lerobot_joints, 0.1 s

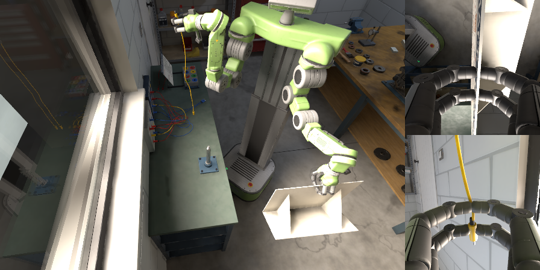R joints -5 25 78 80 35 133 38, 328 -415 772, 1 -96 -26, 100 1 0, 0, tips 18 -6 129, 18 5 130, -18 10 129, -18 -10 129. L joints 46 -19 90 45 114 155 -67, 365 493 280, 0 1 -100, 70 72 1, 0, tips 18 13 129, 18 -2 128, -18 -2 129, -18 13 129. Torso joints 806. Base. Camera 1071 376 1250, -48 -41 -78, -64 77 -1
{"right_j1.pos": -5.4, "right_j2.pos": 24.7, "right_j3.pos": 78.3, "right_j4.pos": 80.4, "right_j5.pos": 35.4, "right_j6.pos": 132.7, "right_j7.pos": 37.8, "right_grip.pos": 0, "right_thumb_x.pos": 18.2, "right_thumb_y.pos": -5.7, "right_thumb_z.pos": 129.5, "right_index_x.pos": 18.4, "right_index_y.pos": 4.5, "right_index_z.pos": 129.5, "right_middle_x.pos": -18.4, "right_middle_y.pos": 10.3, "right_middle_z.pos": 128.5, "right_ring_x.pos": -18.4, "right_ring_y.pos": -10.5, "right_ring_z.pos": 128.6, "left_j1.pos": 46.0, "left_j2.pos": -18.9, "left_j3.pos": 89.5, "left_j4.pos": 45.3, "left_j5.pos": 113.8, "left_j6.pos": 155.0, "left_j7.pos": -66.5, "left_grip.pos": 0, "left_thumb_x.pos": 18.4, "left_thumb_y.pos": 12.6, "left_thumb_z.pos": 129.1, "left_index_x.pos": 18.4, "left_index_y.pos": -1.7, "left_index_z.pos": 128.4, "left_middle_x.pos": -18.4, "left_middle_y.pos": -1.8, "left_middle_z.pos": 128.6, "left_ring_x.pos": -18.4, "left_ring_y.pos": 12.8, "left_ring_z.pos": 129.4, "t1.pos": 805.7, "forward.pos": 0.0, "left.pos": 0.0, "turn_left.pos": 0.0}

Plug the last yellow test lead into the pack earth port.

{"right_j1.pos": -11.7, "right_j2.pos": 30.7, "right_j3.pos": 74.1, "right_j4.pos": 73.1, "right_j5.pos": 31.4, "right_j6.pos": 134.0, "right_j7.pos": 42.6, "right_grip.pos": 0, "right_thumb_x.pos": 18.4, "right_thumb_y.pos": 14.0, "right_thumb_z.pos": 112.9, "right_index_x.pos": 18.4, "right_index_y.pos": -24.6, "right_index_z.pos": 103.0, "right_middle_x.pos": -18.4, "right_middle_y.pos": -19.6, "right_middle_z.pos": 105.1, "right_ring_x.pos": -18.4, "right_ring_y.pos": 19.5, "right_ring_z.pos": 105.1, "left_j1.pos": 46.0, "left_j2.pos": -19.0, "left_j3.pos": 89.6, "left_j4.pos": 45.5, "left_j5.pos": 113.8, "left_j6.pos": 155.1, "left_j7.pos": -66.5, "left_grip.pos": 0, "left_thumb_x.pos": 18.4, "left_thumb_y.pos": 1.6, "left_thumb_z.pos": 121.2, "left_index_x.pos": 18.4, "left_index_y.pos": 14.4, "left_index_z.pos": 114.6, "left_middle_x.pos": -18.4, "left_middle_y.pos": 14.2, "left_middle_z.pos": 115.5, "left_ring_x.pos": -18.4, "left_ring_y.pos": -5.1, "left_ring_z.pos": 116.5, "t1.pos": 805.8, "forward.pos": 0.0, "left.pos": 0.0, "turn_left.pos": 0.0}
